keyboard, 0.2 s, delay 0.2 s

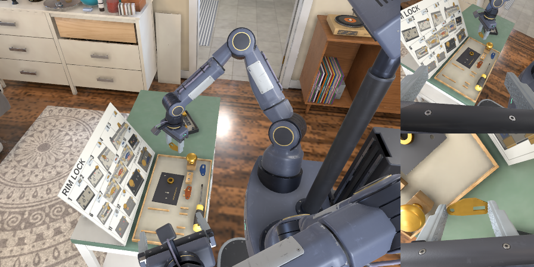R -84 870 831, -2 100 5, -74 -5 67, 58. L -44 557 295, -22 50 84, 94 -11 32, 110. Base. Camera 948, 2 69 72, 100 -3 0

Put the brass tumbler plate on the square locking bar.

R> d9 f3 w53 e5 j1 x10 L> w1
